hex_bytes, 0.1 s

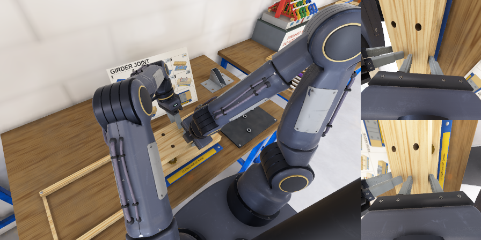R 57 602 427, -14 91 38, 59 38 -71, 45. L 4 597 496, 32 92 -24, -52 38 76, 45. Base. Camera 760, 3 76 65, 100 -3 0

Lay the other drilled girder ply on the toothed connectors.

7F58188247F78118079E480E8108298187FB8169E7800800800
